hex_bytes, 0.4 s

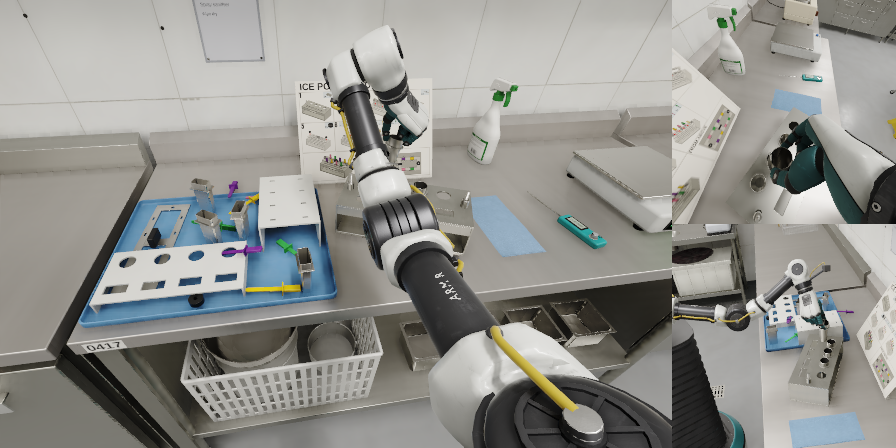R 145 331 694, -18 90 40, 98 21 -5, 17, tips 15 24 124, 15 68 125, 6 45 63, -10 42 56, -22 42 51. Base. Head -38 39. Camera 1468, 1 65 76, 100 -2 0

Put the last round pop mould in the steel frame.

84BBE36F04A095AB9AFA8800800800800800800800800800800800800800800800800800800800800
